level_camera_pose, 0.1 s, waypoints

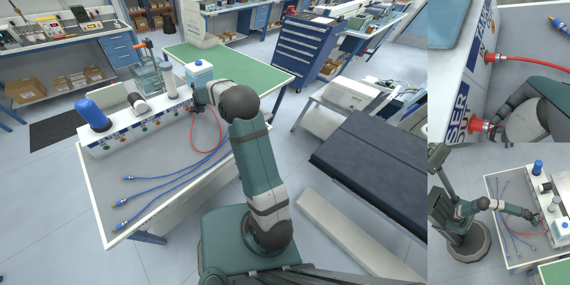R -140 581 699, -75 60 28, 66 63 40, 0, tips 12 38 124, 16 56 125, 6 44 64. Base. Camera 632, 0 79 61, 100 0 0
R465645425425560528566563540000t500500500i500500500m500500500 B500500500

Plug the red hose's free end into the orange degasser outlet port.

R463645426425560528566562542001t506526489i505472486m500501499
